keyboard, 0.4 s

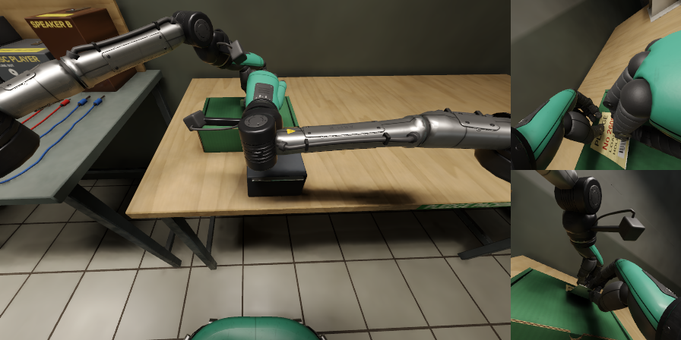R 1 207 402, -3 65 76, 15 -74 65, 0, tips 15 40 123, 25 49 125, 7 52 124, -10 44 56, -22 42 51. L 4 233 484, 17 97 16, -73 24 -65, 11, tips 15 -34 124, 21 -59 126, 4 -60 125, -13 -60 122, -28 -62 109. Base. Head 0 30. Camera 334, 0 76 65, 100 0 0

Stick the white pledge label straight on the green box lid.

L> f2 x1
